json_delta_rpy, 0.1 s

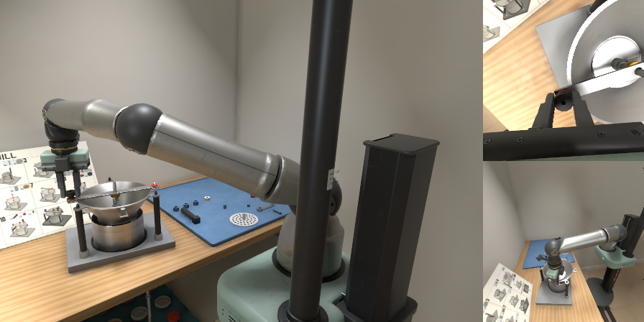R 606 354 201, 0 0 -100, -44 -90 0, 26. Base. Camera -352 550 567, 72 -63 -29, -65 -76 2

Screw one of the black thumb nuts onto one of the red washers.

{"arm": {"position": {"x": -0.4, "y": -0.3, "z": 0.0}, "rotation": {"roll": 0.0, "pitch": 0.0, "yaw": -12.0}, "grip": 0.00}}
